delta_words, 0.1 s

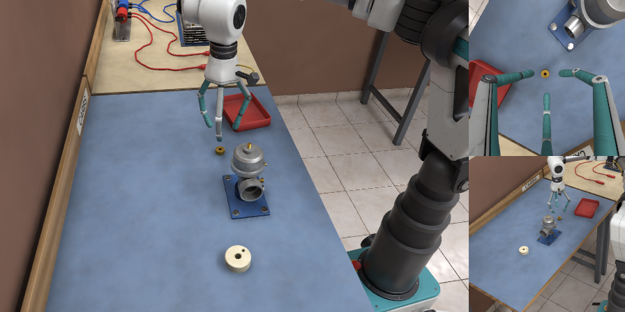R -11 557 745, 0 100 -1, -91 0 -42, 59, tips 0 -36 199, 30 18 200, -31 18 200. Camera 647, 3 66 75, 100 -4 0

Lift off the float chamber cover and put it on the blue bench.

R right 14 up 69 near 33 tipaway 0 open 20t500491500i510505500m492505500
